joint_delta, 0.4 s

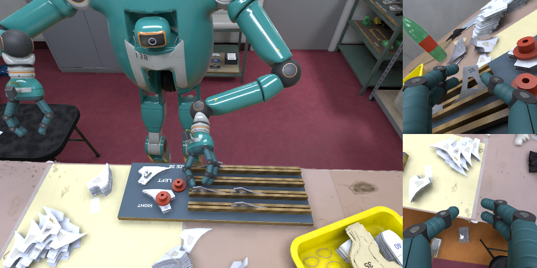R joints 23 66 -10 133 51 -88 123, 434 -321 187, 54 0 -84, 22 -96 14, 33, tips 0 -26 145, 12 25 146, -12 25 147. L joints 46 47 -75 112 -29 -75 154, 524 165 83, 96 2 -28, -14 -81 -57, 33, tips 0 26 145, 12 -25 147, -12 -25 147. Torso joints 481. Base. Camera 913 195 716, -67 -4 -74, -4 100 -1

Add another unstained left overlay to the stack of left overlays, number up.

R499499498498499501499501t500500500i500500500m500500500 L478485535472500534485501t500500500i500500500m500500500 B500500500
